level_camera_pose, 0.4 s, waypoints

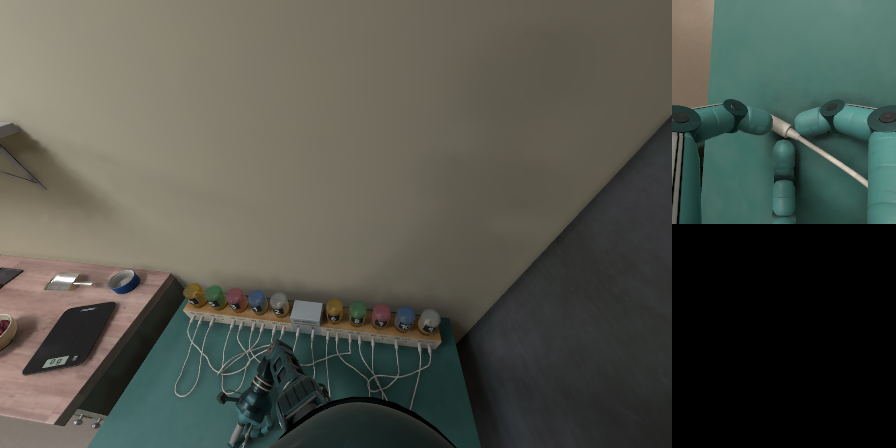R -262 905 72, -27 81 -52, 38 59 72, 21, tips 0 -19 137, 16 9 135, -16 9 136. Base. Head 17 43. Camera 913, 0 68 73, 100 0 0
R435726268473581448538559572021t500500500i500500500m500500500 B500500500 E500500

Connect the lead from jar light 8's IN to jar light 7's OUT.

R434727268473581448538559572010t500507500i496497501m504498500 E499500
